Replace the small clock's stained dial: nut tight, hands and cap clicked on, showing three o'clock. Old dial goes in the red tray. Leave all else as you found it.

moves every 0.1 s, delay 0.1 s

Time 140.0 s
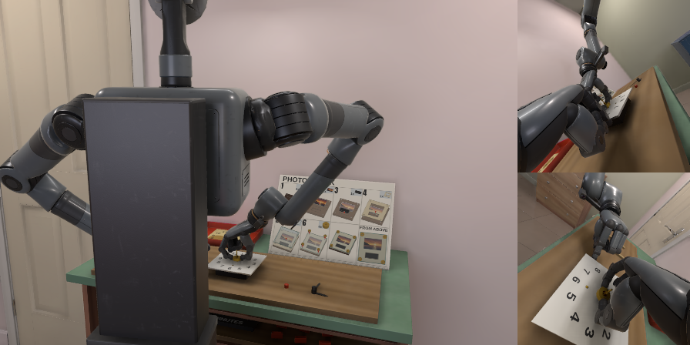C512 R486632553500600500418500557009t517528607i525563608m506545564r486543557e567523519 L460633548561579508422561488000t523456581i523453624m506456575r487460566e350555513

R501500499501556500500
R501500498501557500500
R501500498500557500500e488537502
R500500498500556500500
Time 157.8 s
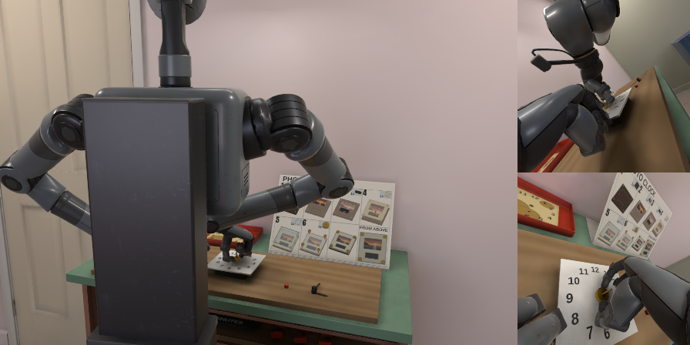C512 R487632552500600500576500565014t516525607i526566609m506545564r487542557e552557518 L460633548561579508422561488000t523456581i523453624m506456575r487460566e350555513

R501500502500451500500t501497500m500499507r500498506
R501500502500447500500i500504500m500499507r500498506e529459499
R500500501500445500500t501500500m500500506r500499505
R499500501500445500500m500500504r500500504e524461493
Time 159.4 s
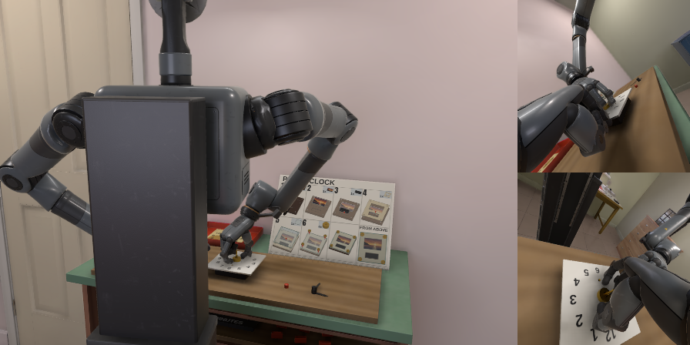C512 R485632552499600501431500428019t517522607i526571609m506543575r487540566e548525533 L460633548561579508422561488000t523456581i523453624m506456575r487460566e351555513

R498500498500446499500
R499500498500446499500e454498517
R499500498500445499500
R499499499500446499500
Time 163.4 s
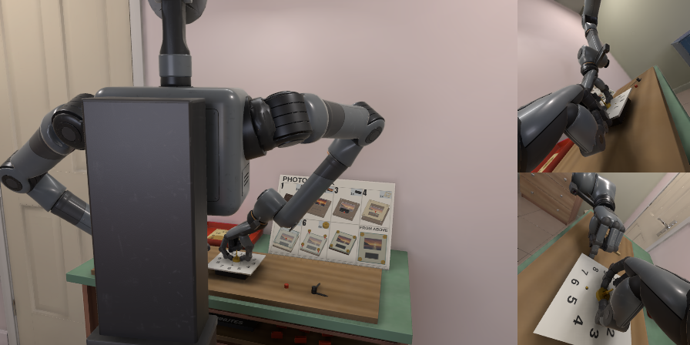C512 R486632553500600499423500564009t516528607i525562609m506545564r487542557e567524519 L460633548561579508422561488000t523456581i523453624m506456575r487460566e350555513

R500500498501557500500
R500500498501556500500e492534500
R501500498500557500500
R500500498500557499500e476541507
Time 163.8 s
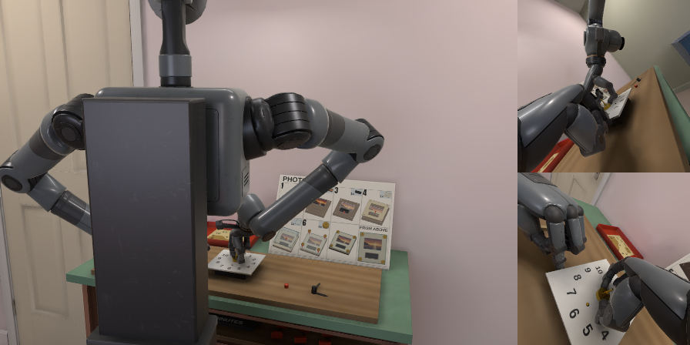C512 R486633553499600500499500600009t516528607i525562609m506545564r487542557e565538518 L460633548561579508422561488000t523456581i523453624m506456575r487460566e350555513

R499500498500557499500e470541508
R499500497500551499500
R499500497500543499500
R499500498500534499500e478526499
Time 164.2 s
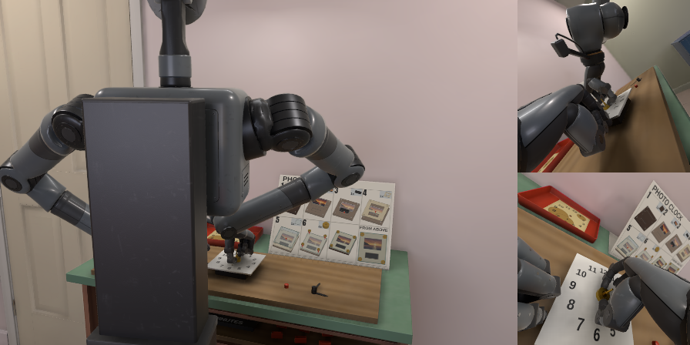C512 R487633552499600500568501573009t516528607i525562609m506545564r487542557e554555519 L460633548561579508422561488000t523456581i523453624m506456575r487460566e350556513

R499500498500527499500
R499500499500519499500
hold
R499500500500502500500
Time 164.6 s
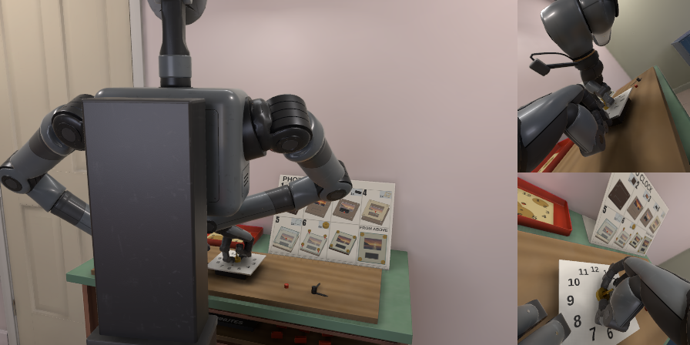C512 R486633551500600500586500551009t516528607i525562609m506545564r487542557e548561518 L460633548561579508422561488000t523456581i523453624m506456575r487460566e350556513

hold
hold
R500499500t502503499i500495498
Rt499500500i500499500
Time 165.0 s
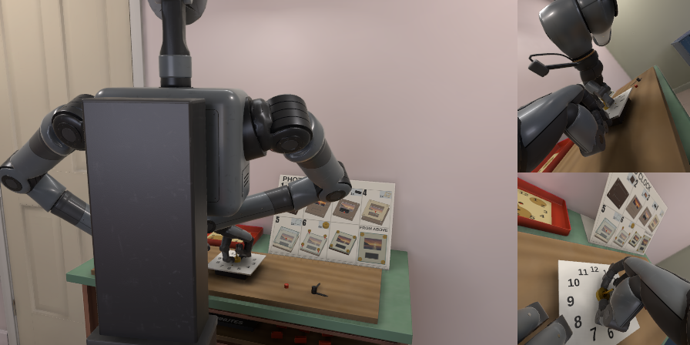C512 R486633551500600500586500550009t516528607i525563610m506545564r487542557e548561518 L460633548561579508422561488000t523456581i523453624m506456575r487460566e350556513

R500498500t500499500i500501500
R500499499500498500500t500498500i500501500
R501499499500488500500t500497500i500502499
R501500500500476500500i500502499e513481505
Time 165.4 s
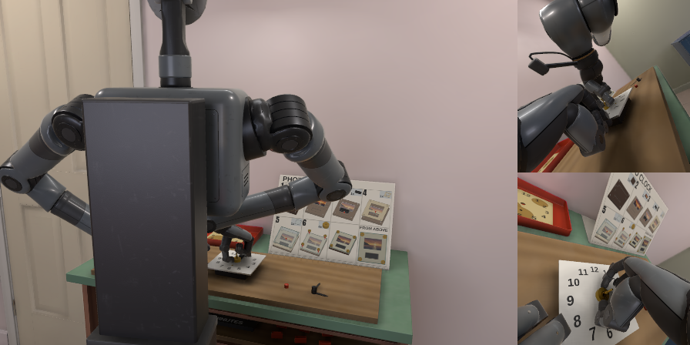C512 R487632551500600499582500557013t516526608i526565610m506545564r487542557e550559518 L460633548561579508422561488000t523456581i523453624m506456575r487460566e350556513

R501500501501463500500t501495500i501507499m500499504r500499503
R500500502500452500500t501497500m500500506r500499505e527463503
R500500502500446500500i500504500m500500506r500498506
R500500502500445501500t501500500m500500506r500499506e528458495
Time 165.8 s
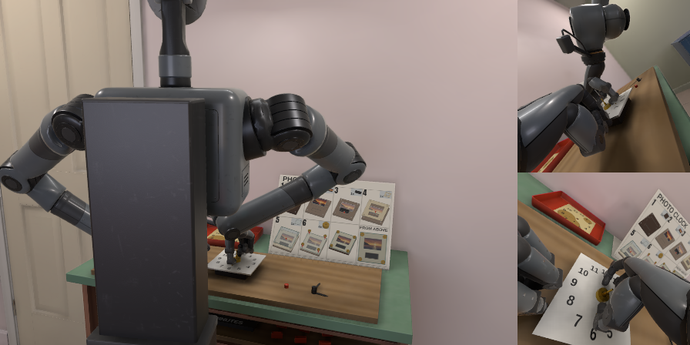C512 R486632552501600500529500596020t516522608i526572609m506544570r487540562e560545519 L460633548561579508422561488000t523456581i523453624m506456575r487460566e350556513

R500500501500446501500i500499500m500500505
R499499501500445500500e519462494
R499500501499445500500r500500501
R499500502499445501500e505472501
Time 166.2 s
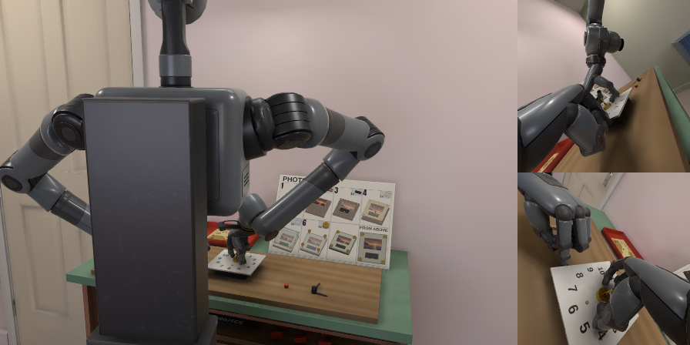C512 R486632553501600501450500587019t517522608i526571609m506544574r487540566e568529518 L460633548561579508422561488000t523456581i523453624m506456575r487460566e350555513

R498500501499445501500
R499500501499446500500
R498500501499446501500
R498500500499445501500
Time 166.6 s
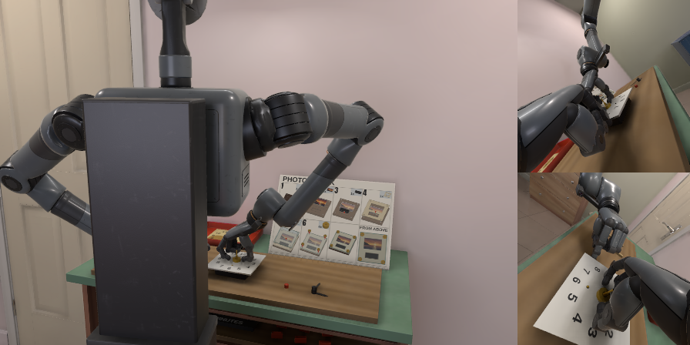C512 R485633553500600501403500522019t517522608i526571609m506544574r487540566e565523522 L460633548561579508422561488000t523456581i523453624m506456575r487460566e350556513

R498500500499445500500
R498500500500446500500
R497500500500446500500
R498500499499445500500
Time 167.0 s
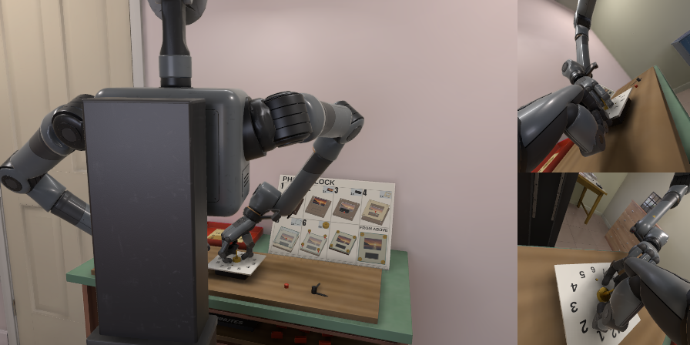C512 R485633552500600501417500444019t517522608i526571609m506544574r487540566e552524531 L460633548561579508422561488000t523456581i523453624m506456575r487460566e350556513

R498499499499445499500
R498499498500446499500
R498500498500446499500
R499500498500446499500
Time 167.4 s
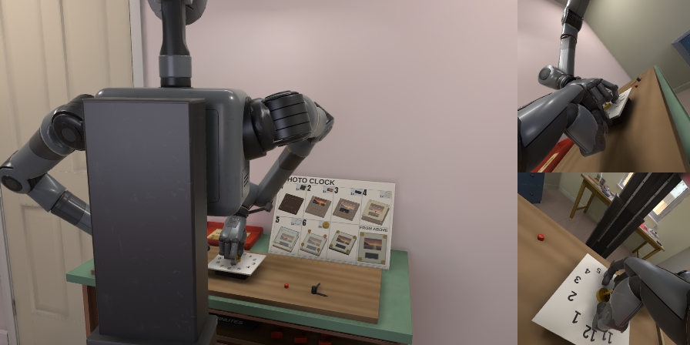C512 R484633551499600501485500401019t517522608i526571609m506544574r487540566e533525539 L460633548561579508422561488000t523456581i523453624m506456575r487460566e350556513

R500500499500446499500
R500500499500447500500
R499500499500456500500
R499500499500469499500
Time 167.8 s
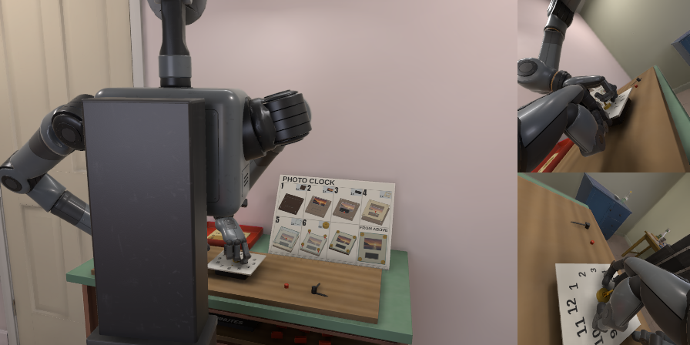C512 R485633551499600500556501417019t517522608i526571609m506544574r487540566e519522542 L460633548561579508422561488000t523456581i523453624m506456575r487460566e350556513

R499500499500484499500
R500500500
R500500500500499500500
R500500500
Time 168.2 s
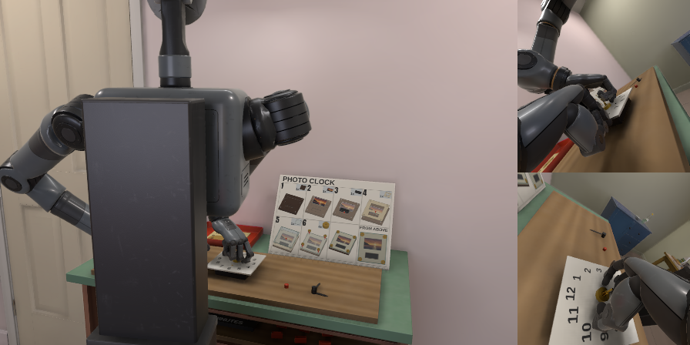C512 R485633551500600500568500427019t517522608i526571609m506544574r487540566e516521542 L460633548561579508422561488000t523456581i523453624m506456575r487460566e350556513

Rt500503500i500497500
Rt500505500i500495500
Ri500495500
Ri500495500
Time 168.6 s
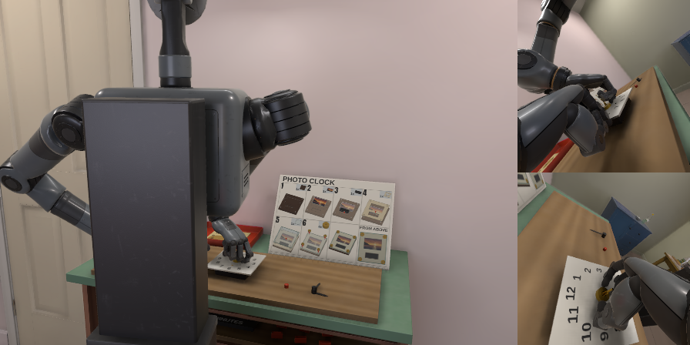C512 R484633551500600500568500427013t517525608i526566609m506544574r487540566e516521542 L460633548561579508422561488000t523456581i523453624m506456575r487460566e350556513

Rt500497500i499495500
Rt500498500i500499500
Rt501502498i500497498
Rt501507498i500495497m500500497r500500497
R500500500500502500500t501509497i500492496
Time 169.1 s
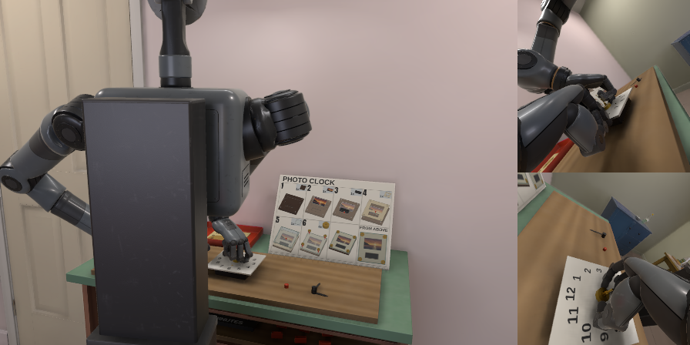C512 R485633551500600500568500427012t517525607i525563609m506544574r487540566e516521542 L460633548561579508422561488000t523456581i523453624m506456575r487460566e350556513

R500500500500512500500m500500497r500500497e503501500
R499500500500523500500t500509497i499491496m500500497r500500497
R499500500500529500500t501508498m500500497r500500497
R500500501500531500500m500500497r500500497
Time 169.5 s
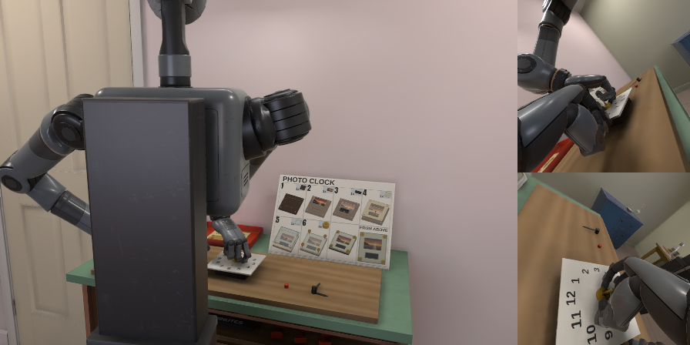C512 R484633551500600500549500413009t516528607i525563608m506544570r487540562e520523542 L460633548561579508422561488000t523456581i523453624m506456575r487460566e350555513

R500500501500532500500i499491496m500500497r500500497
R500500501500532501500
R500500501500532501500t503507497m500500497r500501498
R500500501500532500500
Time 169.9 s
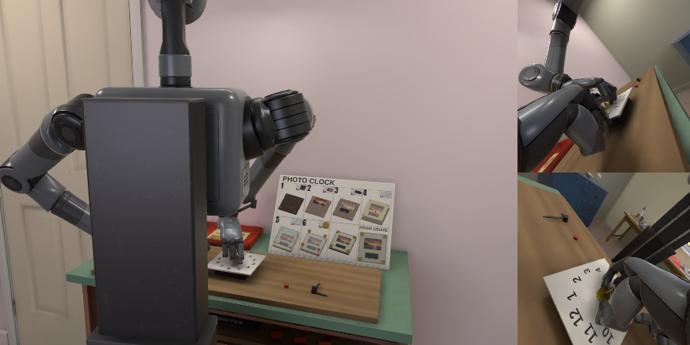C512 R484633551500600500503500400009t515528607i525563609m506544567r487540558e530525540 L460633548561579508422561488000t523456581i523453624m506456575r487460566e350555513

R500500501500532500500
R500500501500532500500m500501498r500501499
R500500501500531500500
R500500501501531501500
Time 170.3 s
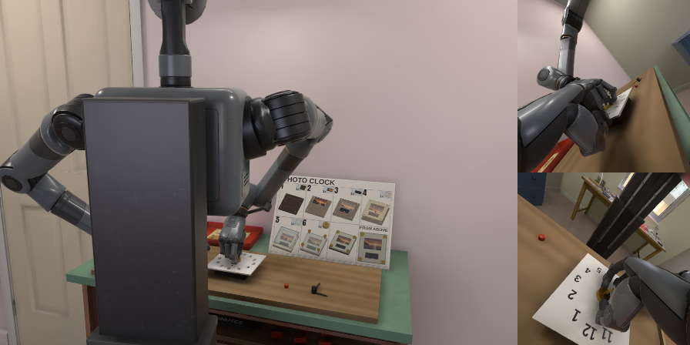C512 R484633552501600500455500411009t516528607i525563609m506545564r487541557e541526536 L460633548561579508422561488000t523456581i523453624m506456575r487460566e350555513

R501501501501532501500e526497488
R501501501500532500500
R501500501500532500500
R501500501500532500500
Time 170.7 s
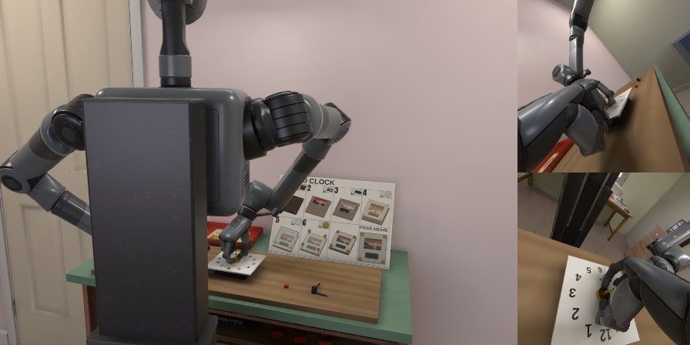C512 R484633553501600500419500442009t516528607i525563609m506545563r487542557e552525531 L460633548561579508422561488000t523456581i523453624m506456575r487460566e350556513

R501500501500532500500
R502500500501531500500
R502500500501531501500
R501500500500532501500
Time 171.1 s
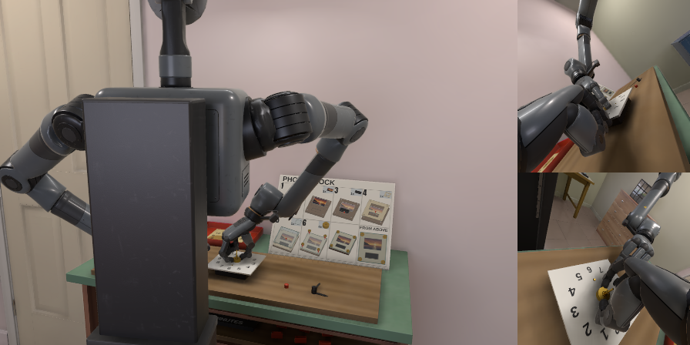C512 R485633553501600500401501487009t516528607i525563609m506545563r487542557e561524525 L460633548561579508422561488000t523456581i523453624m506456575r487460566e350556513

R501500500500532500500
R501500500501529500500t504507497r500501500
R500500500501518500500
R500500500
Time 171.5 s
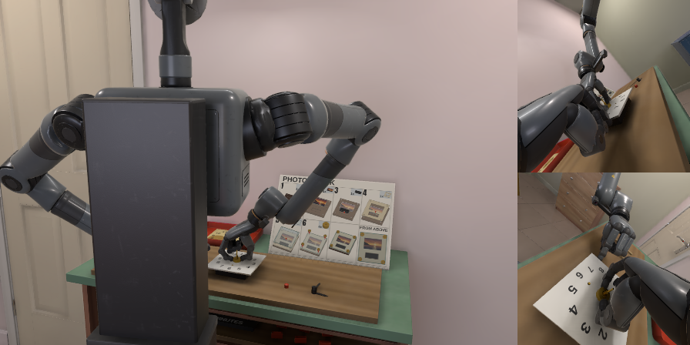C512 R486633553500600500405500531009t516528607i525563609m506545563r486542557e566524521 L460633548561579508422561488000t523456581i523453624m506456575r487460566e350556513

hold
hold
R500500500500500500500
R500500500500502500500
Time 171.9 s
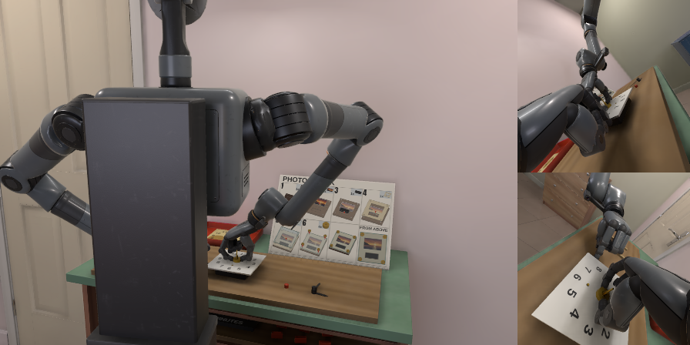C512 R486633553500600500406500533010t517528607i525563609m506545563r486543557e566524520 L460633548561579508422561488000t523456581i523453624m506456575r487460566e350556513

R500500500500511500500
R500500500500522500500
R501500499500529500500
R501500499500531500500
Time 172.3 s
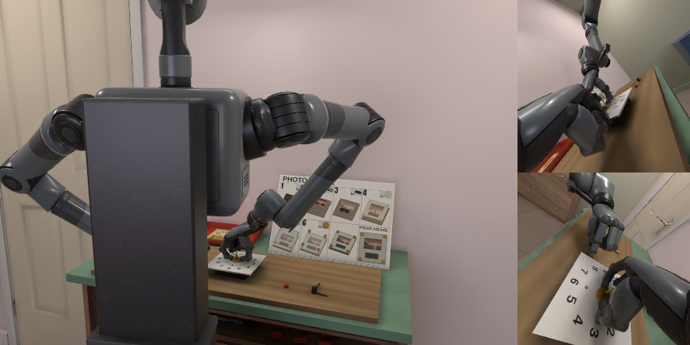C512 R486633553500600500419500558009t517528607i525563609m506545563r486543557e567525519 L460633548561579508422561488000t523456581i523453624m506456575r487460566e350556513

R501500499500532500500
R501500499500533500500e500512498
R500500499501533500500
R500500499501532500500
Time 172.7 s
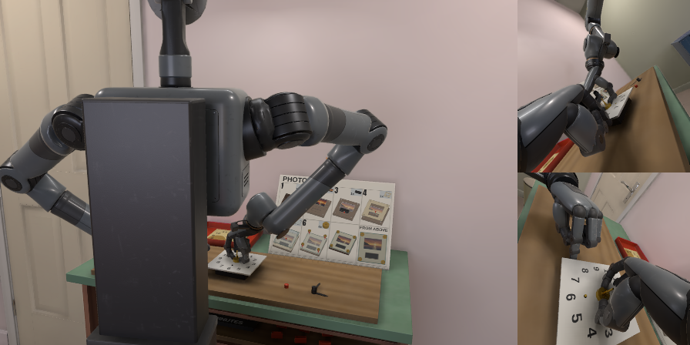C512 R486633553500600500456500590009t516528607i525563609m506545563r486543557e568530517 L460633548561579508422561488000t523456581i523454624m506456575r487460566e350555513

R500499499500532500500e492519503
R500500499500531500500
R500500501500492500500 L500500500
hold
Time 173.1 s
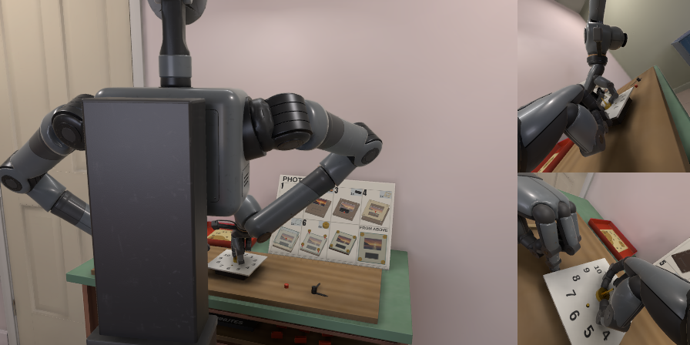C512 R487633552500600500479500598009t516528607i525562609m506545563r486543557e567535517 L459633548561579508422561488000t523456581i523455623m506456575r487460566e350555513

hold
hold
hold
R499500499500507500500
